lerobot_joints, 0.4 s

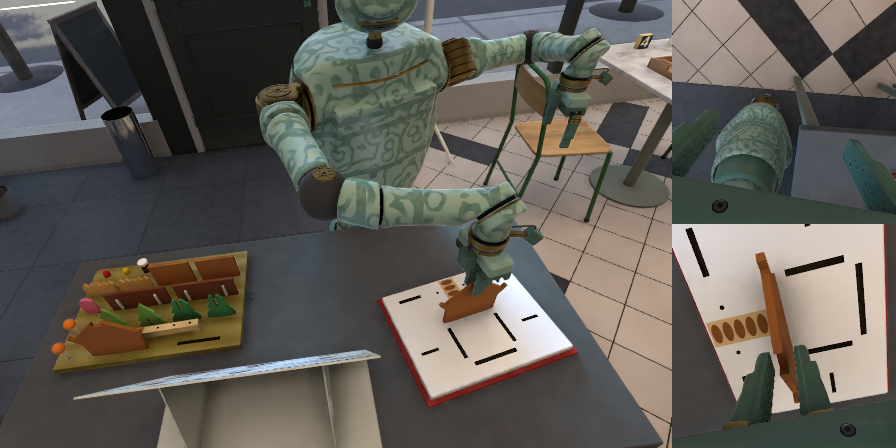R joints 98 12 -94 75 122 -103 14, 543 -37 116, 0 0 -100, 99 -16 0, 19. L joints 137 103 -112 132 147 -137 144, 298 433 200, 0 0 -100, 88 -48 0, 110. Torso joints 296. Base. Camera 869 -467 763, -67 28 -69, 45 89 -7
{"right_j1.pos": 97.8, "right_j2.pos": 12.5, "right_j3.pos": -94.2, "right_j4.pos": 75.5, "right_j5.pos": 122.2, "right_j6.pos": -102.8, "right_j7.pos": 14.4, "right_grip.pos": 17, "left_j1.pos": 137.2, "left_j2.pos": 102.8, "left_j3.pos": -111.7, "left_j4.pos": 132.0, "left_j5.pos": 146.6, "left_j6.pos": -136.8, "left_j7.pos": 144.5, "left_grip.pos": 100, "t1.pos": 296.5, "forward.pos": 0.0, "left.pos": 0.0, "turn_left.pos": 0.0}

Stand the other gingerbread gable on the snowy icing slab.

{"right_j1.pos": 103.8, "right_j2.pos": 17.9, "right_j3.pos": -94.9, "right_j4.pos": 82.3, "right_j5.pos": 128.5, "right_j6.pos": -105.4, "right_j7.pos": 23.7, "right_grip.pos": 17, "left_j1.pos": 137.2, "left_j2.pos": 102.7, "left_j3.pos": -111.7, "left_j4.pos": 132.0, "left_j5.pos": 146.6, "left_j6.pos": -136.8, "left_j7.pos": 144.5, "left_grip.pos": 100, "t1.pos": 296.5, "forward.pos": -0.1, "left.pos": 0.0, "turn_left.pos": 0.0}
